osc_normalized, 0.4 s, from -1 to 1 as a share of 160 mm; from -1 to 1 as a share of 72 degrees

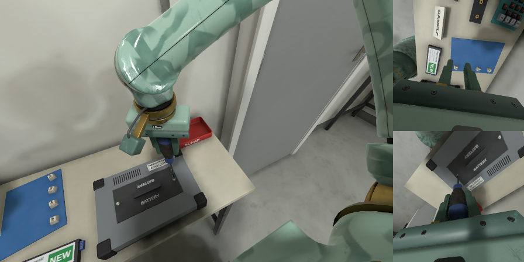R 401 -77 199, 6 -3 -100, 49 87 0, 29. L 443 360 169, 1 -1 -100, 100 0 1, 24. Base. Camera 166 -35 505, 61 -31 -73, -45 -89 0

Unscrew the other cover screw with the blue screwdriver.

[-0.003, 0.006, -0.007, -0.003, 0.001, 0.418, 0.99, 0.000, 0.000, 0.000, 0.000, 0.000, 0.000, 0.56, 0.000, 0.000, 0.000]
